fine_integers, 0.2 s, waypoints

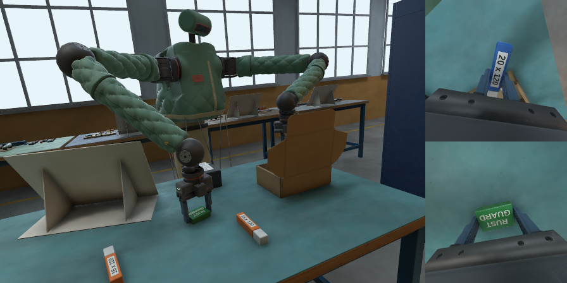R 744 -426 816, 0 1 -100, -7 100 1, 76. L 668 106 911, 0 0 -100, 82 57 0, 25. Base. Camera 1352 -714 1203, -83 51 -22, 54 84 -10
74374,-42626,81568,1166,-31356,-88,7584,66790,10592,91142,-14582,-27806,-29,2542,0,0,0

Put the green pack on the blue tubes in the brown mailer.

74352,-42656,81486,1132,-31342,-55,4432,69495,8538,91212,-12275,-28938,63,0,5,-5,-3
